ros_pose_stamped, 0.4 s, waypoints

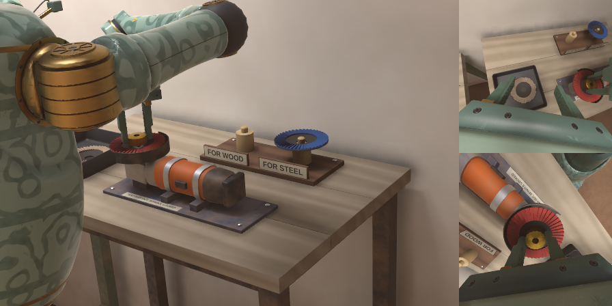R 446 36 120, 0 0 -100, -83 55 0, 39. L 487 238 209, 54 -29 -79, -48 -88 0, 80. Base. Camera -576 -980 645, 74 56 -38, 58 -81 -7
right_pose: {position: {x: 0.4459, y: 0.0356, z: 0.1204}, orientation: {x: 0.473, y: -0.881, z: -0.001, w: 0.000}}
right_gripper: {position: 0.0386}
left_pose: {position: {x: 0.4873, y: 0.2385, z: 0.2089}, orientation: {x: 0.917, y: -0.232, z: 0.313, w: 0.080}}
left_gripper: {position: 0.0798}
base: {forward: 0.0000, left: 0.0000, turn_left: 0.000}

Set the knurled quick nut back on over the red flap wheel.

right_pose: {position: {x: 0.4454, y: 0.0356, z: 0.1212}, orientation: {x: 0.037, y: -0.999, z: -0.001, w: 0.000}}
right_gripper: {position: 0.0286}
left_pose: {position: {x: 0.4870, y: 0.2382, z: 0.2089}, orientation: {x: 0.917, y: -0.232, z: 0.313, w: 0.080}}
base: {forward: 0.0005, left: -0.0009, turn_left: -0.001}
